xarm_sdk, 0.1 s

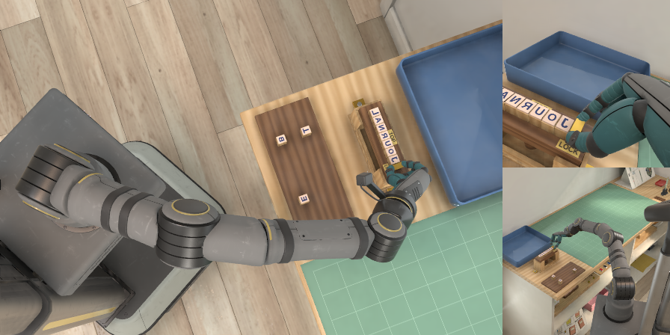R 482 -417 102, 26 45 -86, 87 -49 0, 7, tips 13 25 104, 13 51 105, 6 38 53. Base. Camera 162 -346 1319, 11 11 -99, 66 -75 -1
arm.set_servo_cartesian([481.7, -416.9, 102.1, 179.9, -31.2, 60.6])
arm.set_gripper_position(69)
arm.move_thumb(13.0, 25.5, 104.2)
arm.move_index(13.0, 51.2, 105.2)
arm.move_middle(5.6, 38.0, 52.8)
base.move(0.0, 0.0, 0.0)

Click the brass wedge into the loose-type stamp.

arm.set_servo_cartesian([481.4, -417.2, 97.7, 179.8, -31.1, 60.6])
arm.set_gripper_position(0)
arm.move_thumb(13.9, 35.8, 101.3)
arm.move_index(14.9, 41.0, 101.5)
arm.move_middle(5.6, 38.0, 52.7)
base.move(0.1, 0.0, 0.0)
